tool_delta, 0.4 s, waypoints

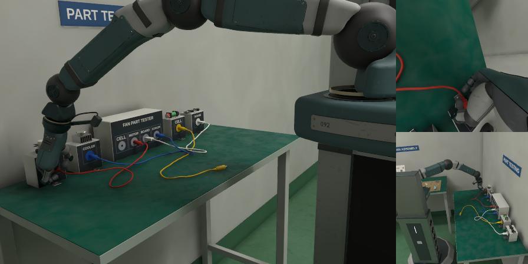R -373 312 883, -8 75 65, -44 56 -70, 12, tips 17 28 106, 17 67 108, 6 43 74. Base. Camera 1148, -1 24 97, 100 3 0

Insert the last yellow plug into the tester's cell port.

R505491456500500500506t500496500i500504500m500500500 B500500500
